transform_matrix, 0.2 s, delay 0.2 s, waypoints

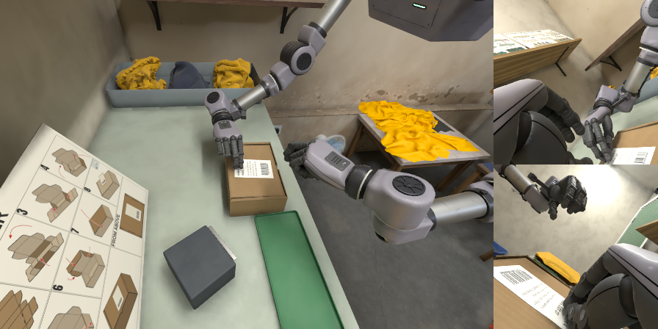R 493 77 86, -4 62 -78, -1 78 62, 0, tips 15 48 122, 21 55 127, 5 52 125, -11 41 62, -27 38 57. L 390 213 197, 33 -57 -75, -38 65 -66, 27, tips 15 -26 124, 22 -67 125, 5 -67 125, -11 -40 66, -27 -38 60. Base. Camera 628 547 566, -23 -68 -70, -96 26 7
right matrix: -0.999 -0.006 -0.039 0.493 -0.029 0.781 0.623 0.077 0.026 0.624 -0.781 0.086; gripper: 0.000; thumb: 0.015 0.048 0.122; index: 0.021 0.055 0.127; middle: 0.005 0.052 0.125; ring: -0.011 0.041 0.062; little: -0.027 0.038 0.057
left matrix: -0.864 -0.378 0.334 0.390 -0.504 0.652 -0.567 0.213 -0.003 -0.658 -0.753 0.197; gripper: 0.027; thumb: 0.015 -0.026 0.124; index: 0.022 -0.067 0.125; middle: 0.005 -0.067 0.125; ring: -0.011 -0.040 0.066; little: -0.027 -0.038 0.060
base: 0.000 0.000 0.000

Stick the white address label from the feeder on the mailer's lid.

right matrix: -0.999 -0.001 -0.037 0.465 -0.024 0.788 0.615 0.083 0.029 0.616 -0.788 0.097; thumb: 0.016 0.049 0.121; index: 0.020 0.046 0.123; middle: 0.005 0.045 0.123; little: -0.027 0.038 0.056
left matrix: -0.864 -0.375 0.337 0.390 -0.504 0.642 -0.578 0.213 0.000 -0.669 -0.744 0.197; middle: 0.005 -0.067 0.126; ring: -0.012 -0.040 0.066
